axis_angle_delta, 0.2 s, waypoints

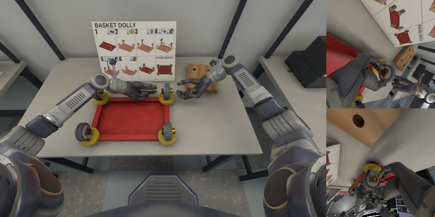R 533 -78 107, -2 100 -1, -34 -2 -94, 30, tips 12 24 124, 25 68 125, 5 70 126, -10 40 60, -21 39 54. L 532 45 108, -1 -100 -1, -41 -1 91, 31, tips 15 -24 124, 24 -70 125, 6 -70 125, -10 -40 66, -21 -39 59. Base. Head 0 57. Camera 104 0 598, 54 0 -84, 0 -100 0

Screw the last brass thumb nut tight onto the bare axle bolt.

right position: -0.3 -1.2 2.1; rotation: -0.21 -0.84 0.50 7.1; gripper: 6.3; thumb: 0.2 -2.0 0.1; index: -0.1 2.1 0.1; middle: 0.1 2.0 0.0; ring: 0.0 0.0 0.4; little: 0.0 0.0 0.2
left position: -0.3 1.7 2.6; rotation: 0.52 -0.73 -0.44 6.8; gripper: 6.3; thumb: 0.0 2.0 0.0; index: 0.0 -1.9 0.0; middle: 0.0 -1.9 0.0; ring: 0.0 0.0 0.0; little: 0.0 0.0 0.0
base: 0.0 0.0 0.0
